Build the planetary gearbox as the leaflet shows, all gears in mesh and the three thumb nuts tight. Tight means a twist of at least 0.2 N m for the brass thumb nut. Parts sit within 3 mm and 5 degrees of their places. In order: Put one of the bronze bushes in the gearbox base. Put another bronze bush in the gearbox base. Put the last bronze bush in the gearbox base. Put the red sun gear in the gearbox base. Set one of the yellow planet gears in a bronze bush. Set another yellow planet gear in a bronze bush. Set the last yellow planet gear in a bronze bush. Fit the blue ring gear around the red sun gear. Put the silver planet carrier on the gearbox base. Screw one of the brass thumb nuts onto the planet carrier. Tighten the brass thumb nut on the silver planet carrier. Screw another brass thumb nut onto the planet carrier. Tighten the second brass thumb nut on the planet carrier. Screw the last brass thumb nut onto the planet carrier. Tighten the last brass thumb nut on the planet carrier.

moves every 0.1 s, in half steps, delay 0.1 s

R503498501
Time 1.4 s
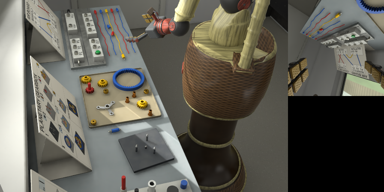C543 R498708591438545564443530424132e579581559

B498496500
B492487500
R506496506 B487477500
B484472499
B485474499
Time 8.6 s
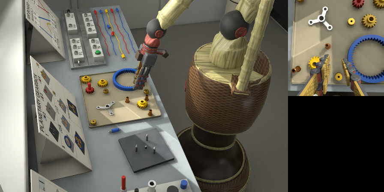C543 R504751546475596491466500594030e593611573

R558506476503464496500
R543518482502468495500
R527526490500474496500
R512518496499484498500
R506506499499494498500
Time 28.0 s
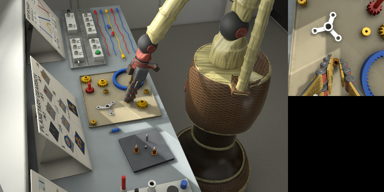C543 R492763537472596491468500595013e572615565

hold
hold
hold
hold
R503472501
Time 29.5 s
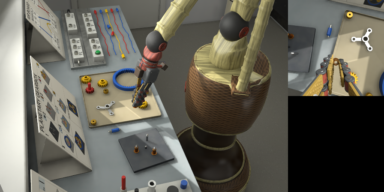C543 R503746504476596484443499582012e582608559

R537496403497478499500
R536500409497480499500
R531504418497482499500
R525510437497486499500
R520514456497488499500
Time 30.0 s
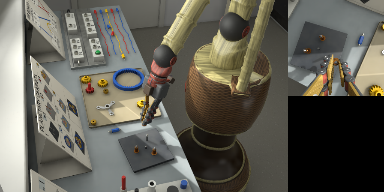C543 R511746483479596481431499572012e580610550

R513508477
R506502494
hold
hold
R503504501504500503500
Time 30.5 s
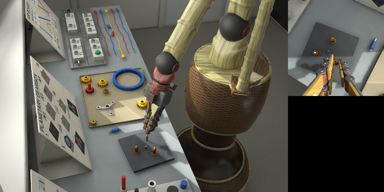C543 R512749478480596479428500569012e579611548

R504512498507500505500
R504516498
R503518501
R502522504
R502526504
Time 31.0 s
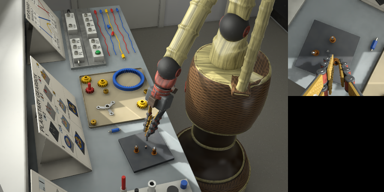C543 R513753478478596482428496569012e578613545

R503528501
R503524501
R502518504
R502510504
Re500516496
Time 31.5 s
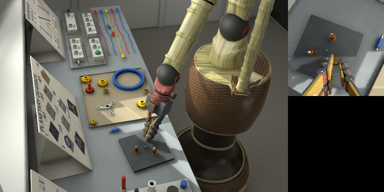C543 R512760478478596482428497569012e575617543

R503498501
hold
hold
R501498502500500500511
hold
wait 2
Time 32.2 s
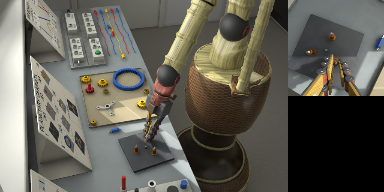C543 R513761478478596482428496569012e576617543

hold
hold
R503496501
hold
hold
hold
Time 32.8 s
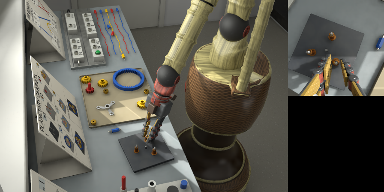C543 R513761478478596482428496569023e575617543

R501466502500502500500
R496438509500504500506
R476424528498510501500
R457432552500516500500
R440454570500520500500
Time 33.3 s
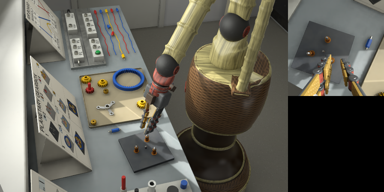C543 R506746485476596483434497575024e579611550

R429478580498522501500e485498528
R426494587498522501500
R425496589499522503500
R425494589499522503500
R425496589501522502500
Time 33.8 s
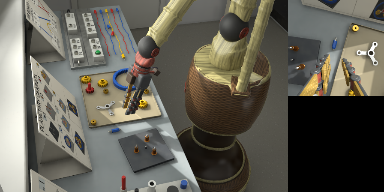C543 R488745506473595485448499586029e574610557

R424498588501520502500
R424498588499520503500
R425496589499522503500
R426496591499522503500
R425498589501522502500
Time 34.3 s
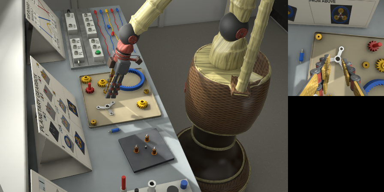C543 R468745530470595489465500594029e565612563

R426498587501522502500
R429500583499522503500
R436506579499520503500
R450514563501516502500
R464520544501512502500
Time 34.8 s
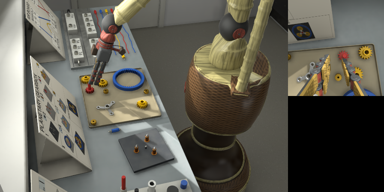C543 R450747550469595494482501598029e553617568

R483514523
hold
hold
hold
R501516502
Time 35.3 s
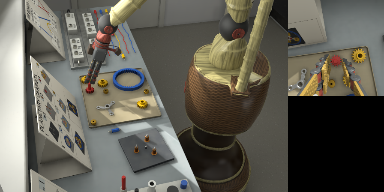C543 R448749553468595495485500599029e551618568

R501532502
R502536504
R501522502
R503512501
R503506501
